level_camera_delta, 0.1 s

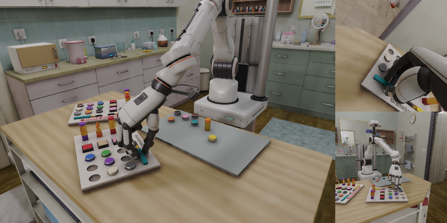R -96 382 577, -5 99 9, -89 -1 -45, 10, tips 21 51 177, 33 83 178, 9 82 178, -14 61 80, -31 59 72. Base. Camera 421, -1 40 91, 100 3 0

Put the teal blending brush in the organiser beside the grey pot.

R500500499499500500502t501499500i500502500m500501500r500499500l501500500 B500500500
